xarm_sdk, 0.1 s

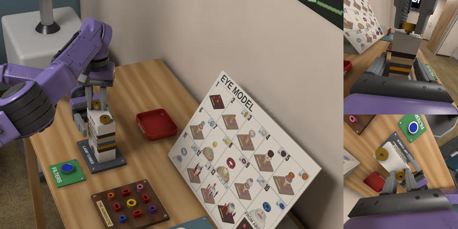R 553 13 162, 0 0 -100, -90 44 0, 26. L 555 10 78, 3 -100 -7, -100 -3 0, 74. Camera 229 -1090 998, 36 71 -60, 91 -41 6
right.set_servo_cartesian([553.4, 12.5, 162.3, 179.9, -0.3, -115.9])
right.set_gripper_position(233)
left.set_servo_cartesian([554.6, 9.7, 78.3, 178.7, -86.0, -87.2])
left.set_gripper_position(669)

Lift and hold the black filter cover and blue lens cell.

right.set_servo_cartesian([553.3, 12.7, 167.1, 180.1, 0.0, -110.6])
right.set_gripper_position(124)
left.set_servo_cartesian([553.8, 9.6, 78.6, 179.6, -86.0, -88.2])
